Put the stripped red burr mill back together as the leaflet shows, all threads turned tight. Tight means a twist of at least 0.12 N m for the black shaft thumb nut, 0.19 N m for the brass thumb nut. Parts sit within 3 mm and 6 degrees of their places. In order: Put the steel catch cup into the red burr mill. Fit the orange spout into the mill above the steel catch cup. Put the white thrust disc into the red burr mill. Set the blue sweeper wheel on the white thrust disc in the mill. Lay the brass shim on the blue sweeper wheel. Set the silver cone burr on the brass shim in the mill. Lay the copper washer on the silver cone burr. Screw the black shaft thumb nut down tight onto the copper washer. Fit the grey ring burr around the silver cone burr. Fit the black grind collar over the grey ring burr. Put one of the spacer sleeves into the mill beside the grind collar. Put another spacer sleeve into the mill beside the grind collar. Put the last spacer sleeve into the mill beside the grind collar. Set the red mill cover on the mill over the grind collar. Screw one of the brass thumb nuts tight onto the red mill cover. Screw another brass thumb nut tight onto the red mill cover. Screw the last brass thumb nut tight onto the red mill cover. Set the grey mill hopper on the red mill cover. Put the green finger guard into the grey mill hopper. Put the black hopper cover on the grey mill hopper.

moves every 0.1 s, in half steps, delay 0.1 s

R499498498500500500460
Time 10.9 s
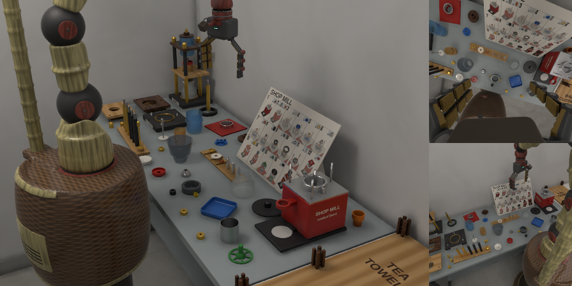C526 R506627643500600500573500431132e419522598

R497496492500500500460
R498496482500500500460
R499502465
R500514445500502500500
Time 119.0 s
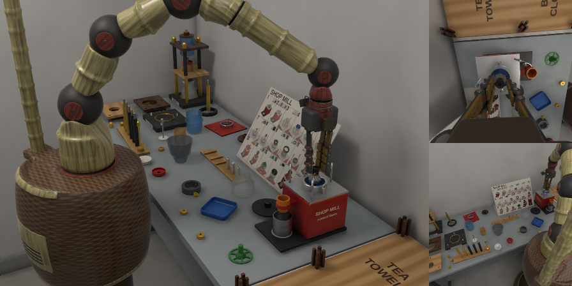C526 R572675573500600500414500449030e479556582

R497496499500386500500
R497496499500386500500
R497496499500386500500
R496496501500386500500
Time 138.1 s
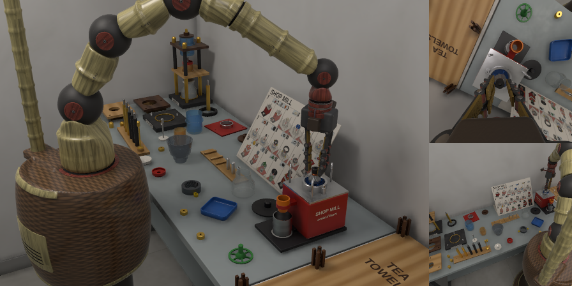C526 R572675573500600500415500553030e479556582

R496496501500394500500
R497496499500394500500
R497496499500394500500
R497496499500394500500
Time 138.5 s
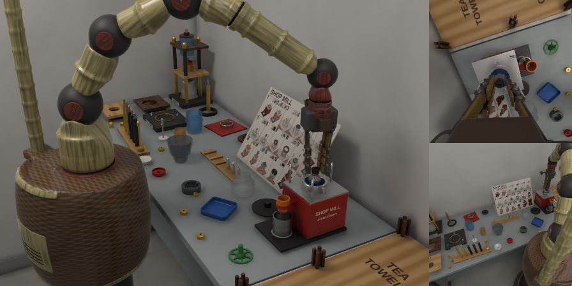C526 R572675573500600499405500469030e479556583

R497496499500392500500
R497496499500392500500
R497496499500394500500
R497496499500394500500
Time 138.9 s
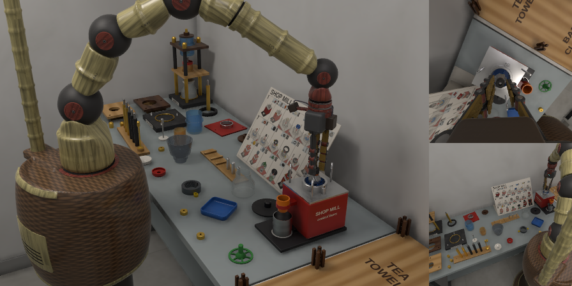C526 R572675573500600499455500411030e479556583

R497496499500394500500
R497496499500394500500
R497496499500394500500
R497496499500394500500
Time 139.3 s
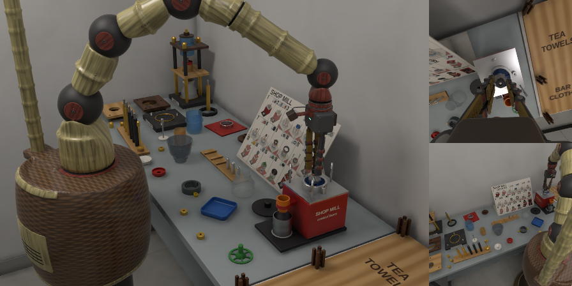C526 R572675573500600500530500405030e479556582

R496496501500394500488
R496496501500394500500
R498496501500400500500
R498496501500436500500
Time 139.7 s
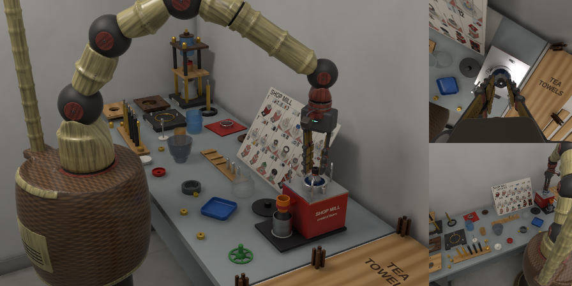C526 R572675573500600500583500445030e479556582

hold
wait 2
R493496500500500500500
R493496500500500500495
hold
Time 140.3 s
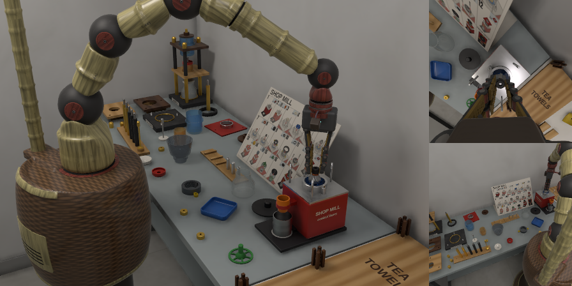C526 R572675573500600500596499471022e479556582

hold
R496496501500546500500
R496496501500590500500
R496496501500608500500
R496496501500610500500
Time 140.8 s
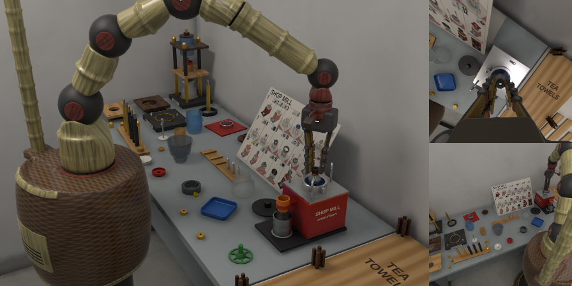C526 R572675573500600499582499443021e479556582

R496496501500610500500
R496496501500612500500
R496496501500612500500
R496496501500610500500
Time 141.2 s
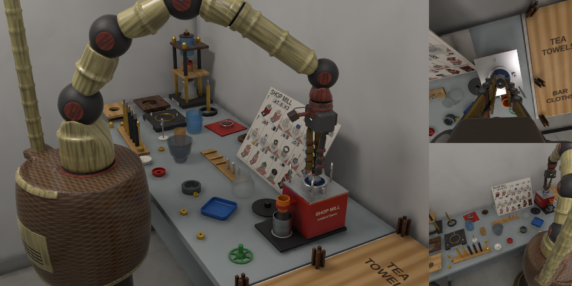C526 R572675573500600499527499404021e480556583

R496496501500610500500
R496496501500610500490
R496496501500610500500
R496496501500606500500
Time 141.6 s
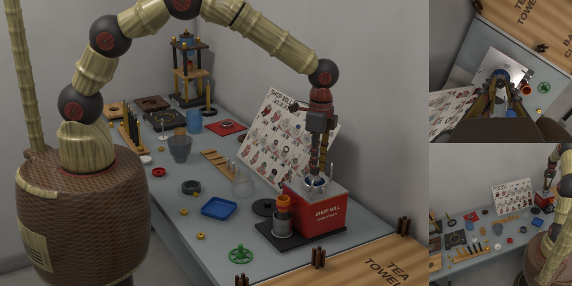C526 R572676573500600499449499414021e480556582

R496496501500598500500
R496496501500586500500
R496496501500572500500
R496496501500560500500
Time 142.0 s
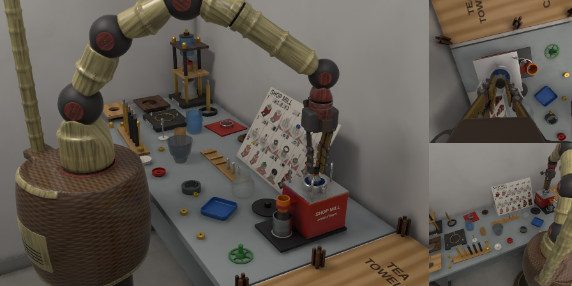C526 R572676573500600500403500478021e480556582

R496496501500546500500
R497496499500532500500
R496496501500518500500
hold
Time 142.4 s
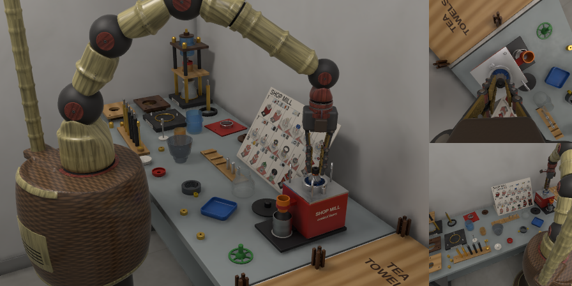C526 R572676573500600500400500510022e480556582

hold
R497496499500520500500
R497496499500538500500
R497496499500542500500
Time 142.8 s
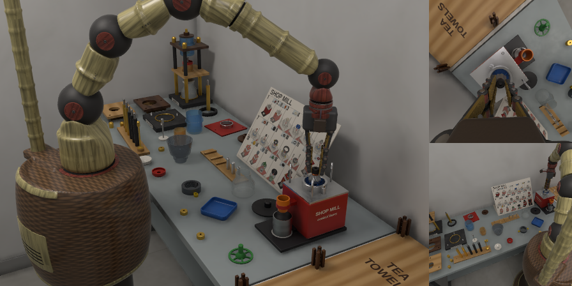C526 R572676573500600500402500520021e480556582

R497496499500536500500
R496496498499522498500
hold
hold
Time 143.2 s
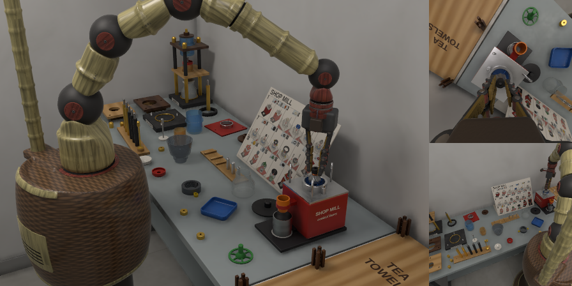C526 R572676573500600500409500542021e480556582

R497496499500510500500
R497496499500520500500
R497496499500524500500
R497496499500520500500
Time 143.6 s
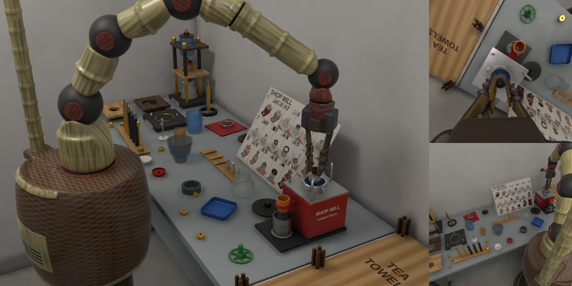C526 R572676573500600500413500549021e480556582

R497496499500512500500
hold
hold
R497496499500508500500
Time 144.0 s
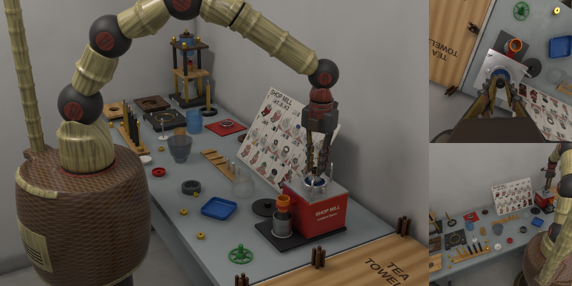C526 R572676573500600500418500557021e480556582

R497496499500514500500
R496496501500514500500
R497496499499512498500
hold
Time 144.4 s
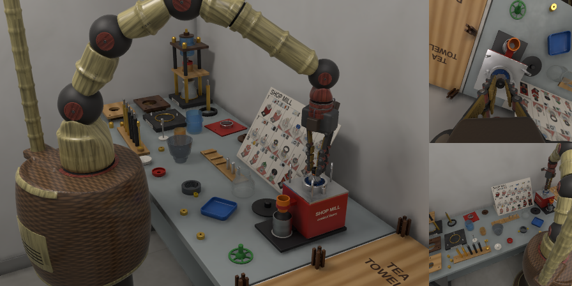C526 R572676573500600500422500563021e480556582

R497496499500504500500
hold
hold
R497496499500500500510
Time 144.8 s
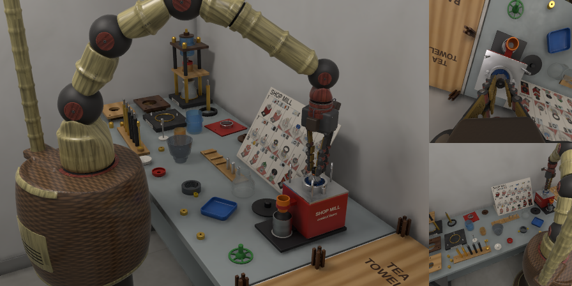C526 R572676573500600500424500565021e480556582

R497496499500500500508
hold
hold
hold
hold
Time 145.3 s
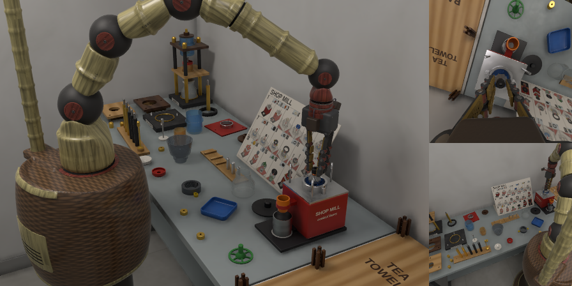C526 R572676573500600500424500565029e480556582

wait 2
R496482501
R494466502500500500540
R487450506499496498540
R474446515500488500540
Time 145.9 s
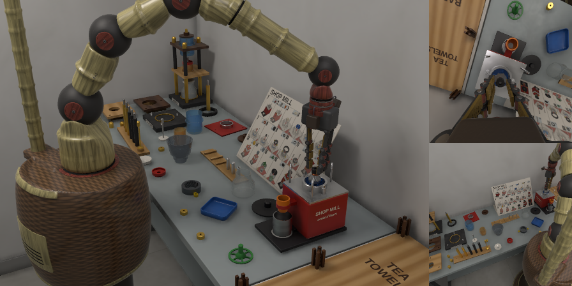C526 R572673573500600500424500565029e479555582

R453454526500474500540
R435468535500462500540
R418486546500448500540
R410500552501436502534
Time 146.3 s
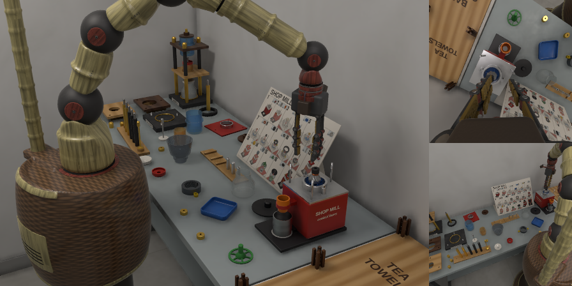C526 R563664578500600500414500551048e469547585

R406512554501428502500
R408518553501426502500
R408524553501424502500
R410526552501424502500
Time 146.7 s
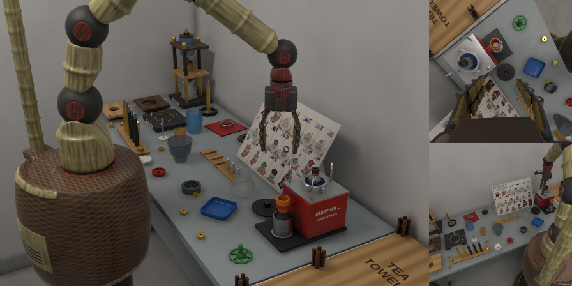C526 R544666590500600500400500503081e456539590

R410530552500426500500
R409532550500426500500
R410536549501424502500
R413536550501424502500
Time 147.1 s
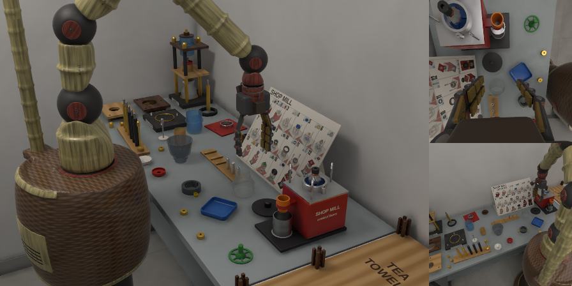C526 R526674601501600499414500449081e446536594

R413540550501426502500
R413542550501426502500
R415546549501426502500
R416548547500426500500
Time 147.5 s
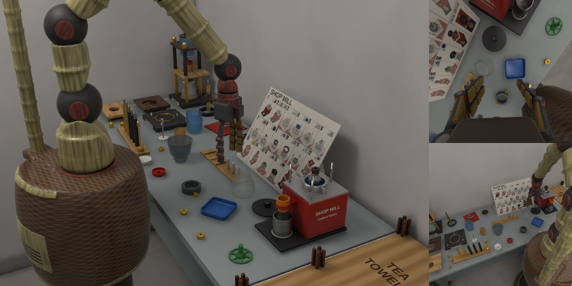C526 R507683612500600499454500411081e440535598

R418552546501426502500
R420556545501426502500
R426560541503434501500
R433564537503444501500
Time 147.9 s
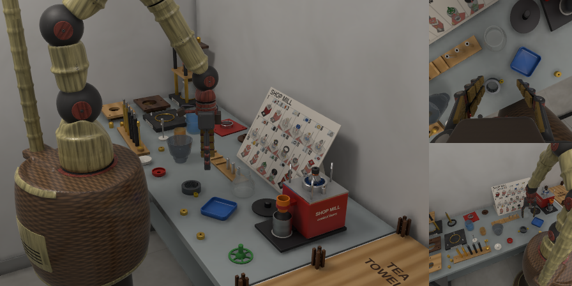C526 R490694622500600499507499400081e438537603

R445562529501460502500
R462558522500474500500
R480542513502488499500
R489526505503496501500
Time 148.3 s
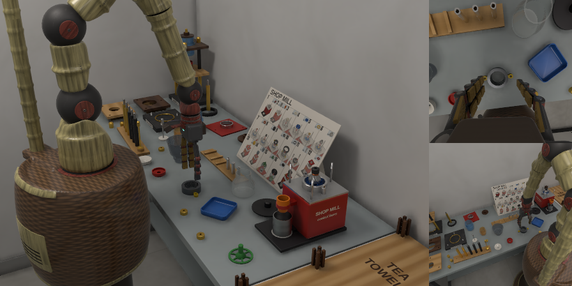C526 R479708629500600499538499408082e442543610

R496508501
hold
R499498498
R499498498
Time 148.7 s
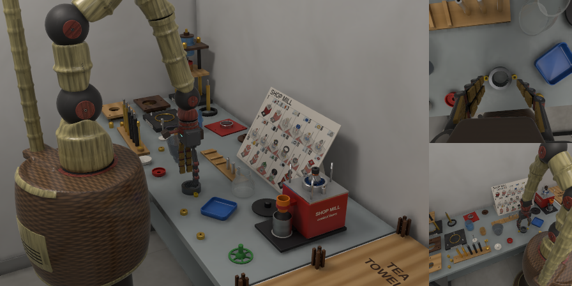C526 R478712630500600500540500408082e444545612

hold
hold
R501498497
hold
R502498499
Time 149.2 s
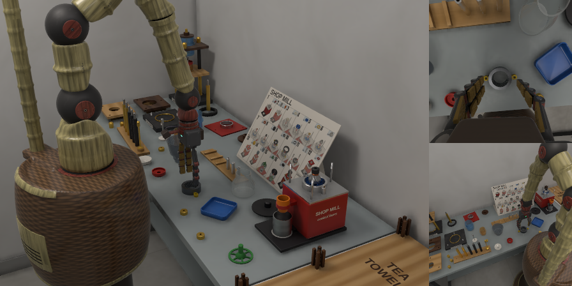C526 R478712629500600500540500408081e444545612

hold
hold
hold
R499512498
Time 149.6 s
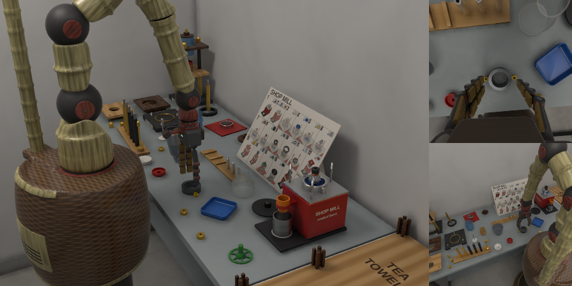C526 R478712629500600500540500408081e444545612

R500526500
R500532500
R500526500
R499518498
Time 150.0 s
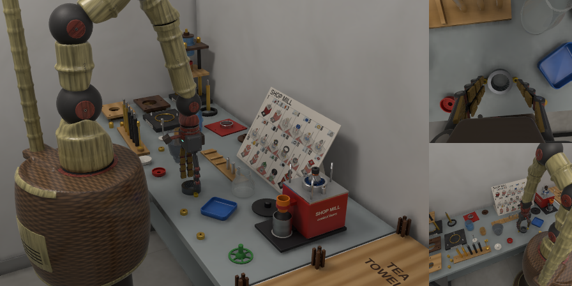C526 R478717630500600500540500408081e448549614

R499508498502500499477
R499502498
R499500498
R499500498
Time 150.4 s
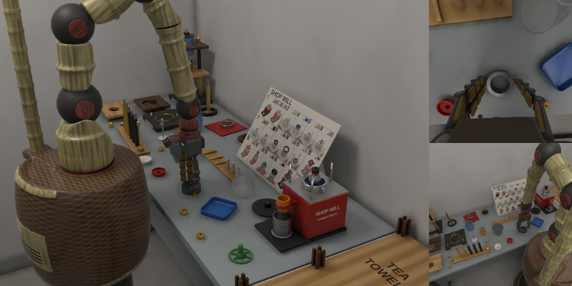C526 R478720630500600500540500408081e450551615

hold
hold
hold
hold
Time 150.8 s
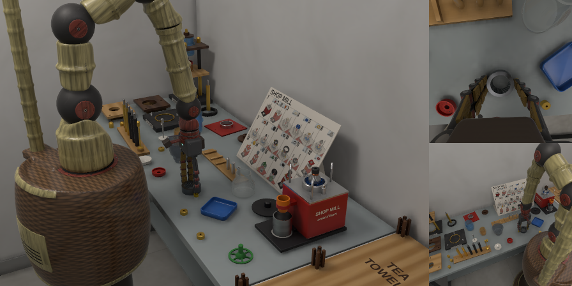C526 R478720630500600500540500408067e450551615

hold
R502480496
R510460493
R523436485
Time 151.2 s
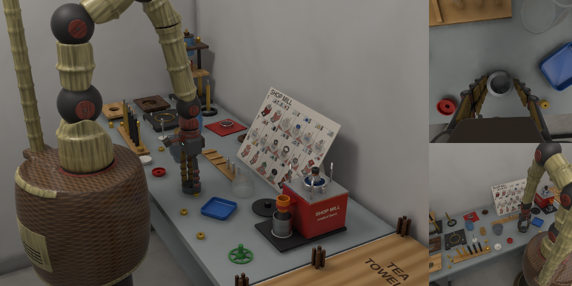C526 R479718629500600500540500408067e450550615

R535418477
R551410469498498501500
R563412461
R570418457
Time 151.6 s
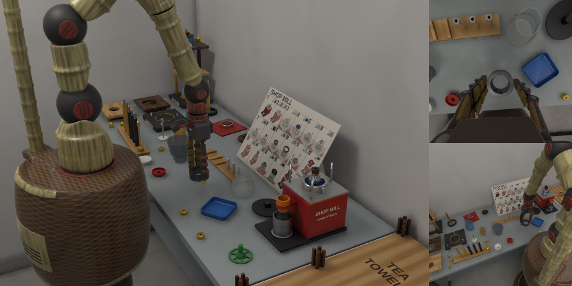C526 R487702624500600500541500409067e442541607

R574422456499498498500
R578426454
R578428451
R580432450
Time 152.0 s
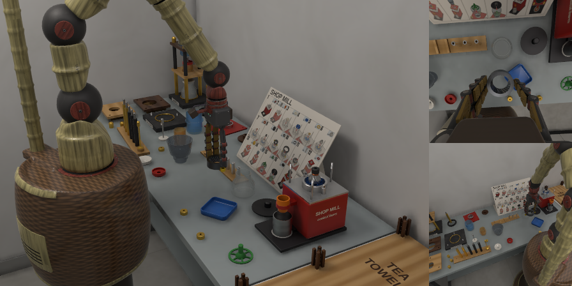C526 R503686615500600500541500409067e439536599

R581434449499498498500
R584436450
R584436450
R584440450497498499500
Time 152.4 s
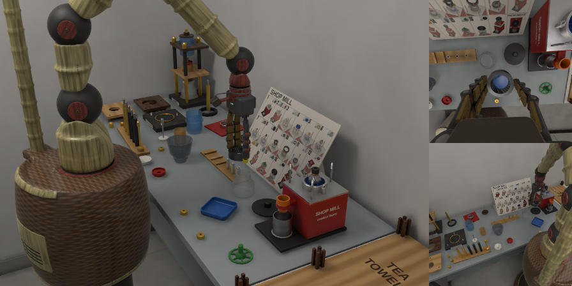C526 R521673604500600501542501409067e442534595

R583444448
R585448447
R585450447
R588454448501498497500
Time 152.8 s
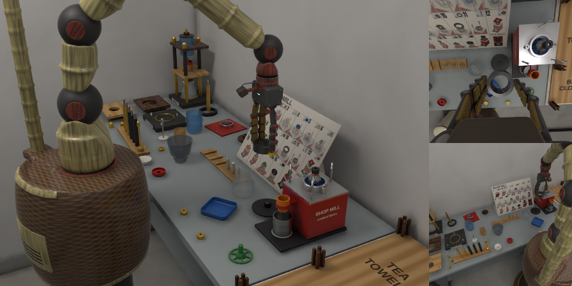C526 R539663593499600500543500410067e450536591

R589460447
R590472444499498498500
R588484445
R578506451
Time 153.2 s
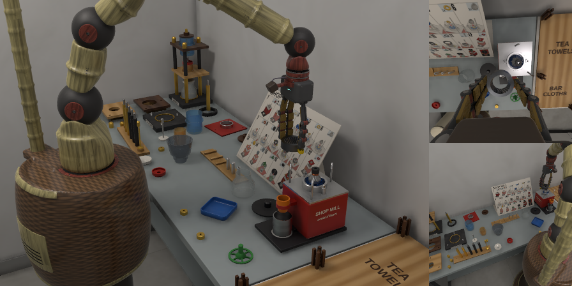C526 R559656581499600500545500411067e462541587

R565526460
R542546473
R523554485
R506556494
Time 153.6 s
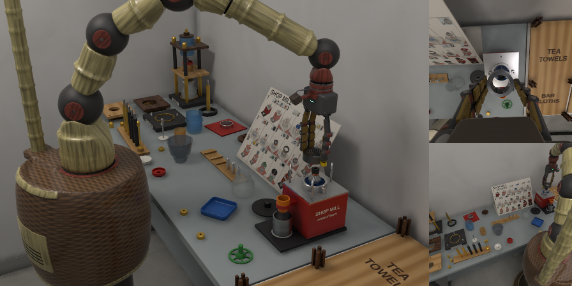C526 R572664573499600500545500410067e475551583

R497550499
R494536502
R497522502
hold
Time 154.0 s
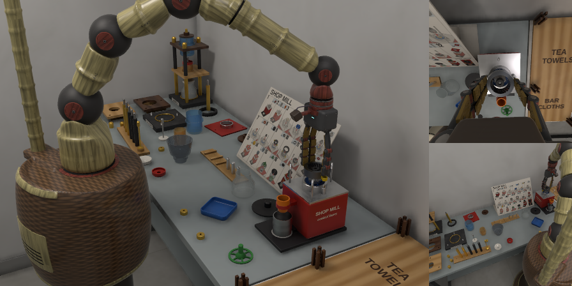C526 R572674573500600500545500410067e479555582

R497498499
hold
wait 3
R496494501
R494494502
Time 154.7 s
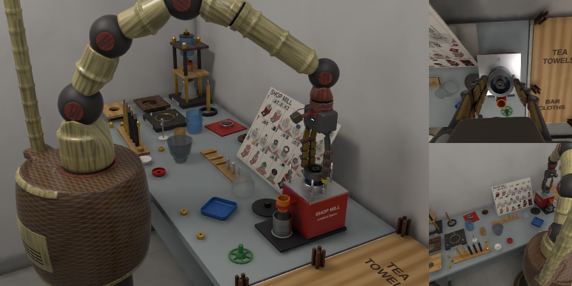C526 R572675573500600500545500410067e480556582

hold
hold
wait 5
R498496501500498500500
R498500501
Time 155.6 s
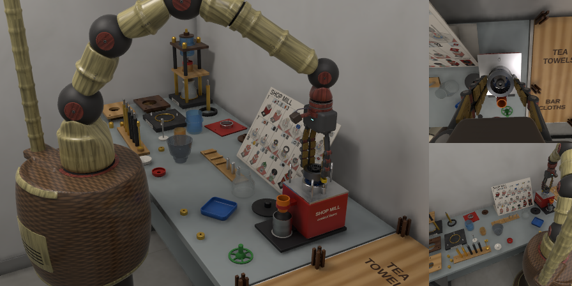C526 R572675573500600500545500410067e479556582

R498502501
R497504499
R497504499
R496504501
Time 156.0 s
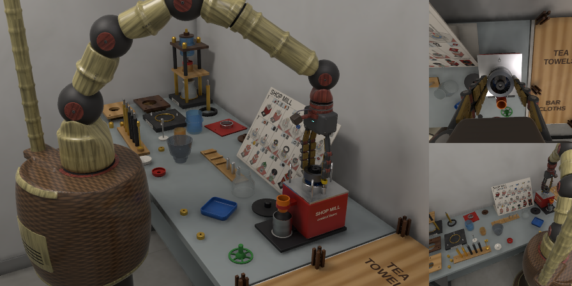C526 R572677573500600500545500411067e480557582

R496504501
R496504501
R497504499
R497502499
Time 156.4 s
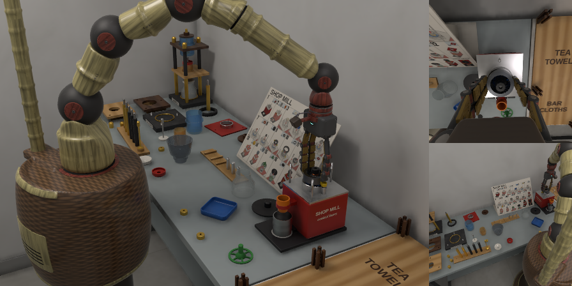C526 R572679573500600500545500411067e481558582

hold
hold
R497496499500500500510
R497496499500500500507
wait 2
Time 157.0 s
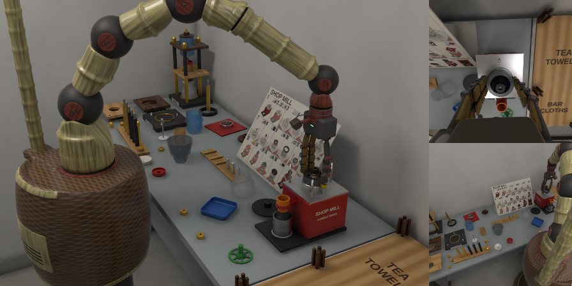C526 R572680573500600500545500411067e481558582

hold
hold
hold
hold
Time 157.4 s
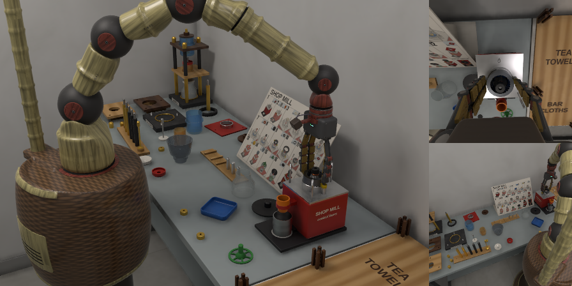C526 R572680573500600500545500411074e481558582

R497482502
R495468503502500499530
R492452513
R484450527
